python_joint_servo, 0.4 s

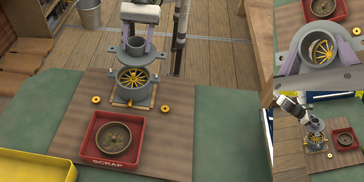R joints -70 109 57 133 91 80 -64, 665 -47 228, 67 -10 -74, -15 -99 0, 58. Torso joints 500. Camera 1198 7 665, -64 -7 -77, -7 100 -3
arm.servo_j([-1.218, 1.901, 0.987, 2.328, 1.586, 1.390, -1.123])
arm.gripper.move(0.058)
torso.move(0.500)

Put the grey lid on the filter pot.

arm.servo_j([-1.176, 1.893, 1.145, 2.433, 1.753, 1.346, -1.301])
arm.gripper.move(0.048)
